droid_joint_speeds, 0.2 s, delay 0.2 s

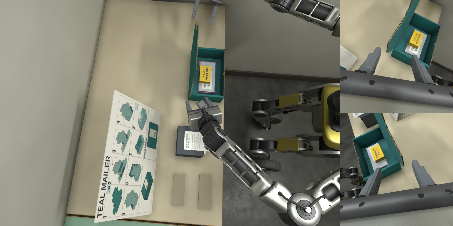R joints 69 32 -24 41 88 -99 -76, 606 -278 181, 17 77 -61, 98 -21 1, 64. L joints 96 42 -101 82 131 -43 -48, 578 93 180, 28 -73 -62, -93 -36 -1, 64. Torso joints 363. Base. Camera 645 382 1011, 3 -27 -96, -99 -16 1

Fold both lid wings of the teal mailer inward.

[0.01, 0.00, 0.00, -0.01, 0.00, 0.00, -0.01, 0.41, 0.00, 0.00, 0.00, -0.01, 0.00, 0.00, 0.00, 0.42, 0.000, 0.000, 0.000, 0.00]
